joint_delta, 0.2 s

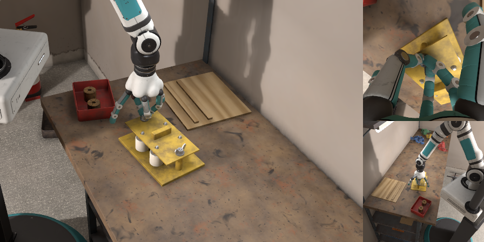R joints -21 29 126 0 25 67, 448 148 84, 0 0 -100, 69 -72 0, 7, tips 0 -9 145, 90 -29 145, 10 -4 139, 8 12 139, -90 -29 145. Torso joints 749. Base. Camera 582 -947 948, -2 78 -62, 100 7 7

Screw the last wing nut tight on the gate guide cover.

R503500499501501609508t500529476i500500500m482493488r499478487l500500500 B500500500
